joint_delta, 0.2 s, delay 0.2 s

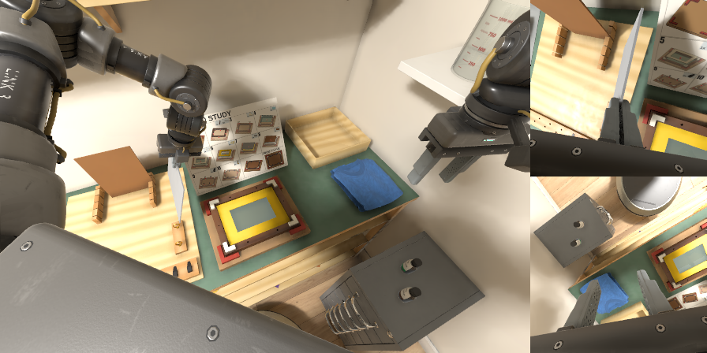R joints 132 24 -114 117 -67 32 157, 450 -170 462, 0 0 -100, -42 91 0, 50. L joints 110 38 -136 113 -79 -5 22, 452 437 258, -4 43 -90, 66 -67 -35, 2. Torso joints 841. Base. Head 20 52. Camera 121 26 769, 58 21 -79, 34 -94 0

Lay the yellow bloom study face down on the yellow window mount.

R500500500499500500499500 L571430497622527474439498 B500500500 E500500
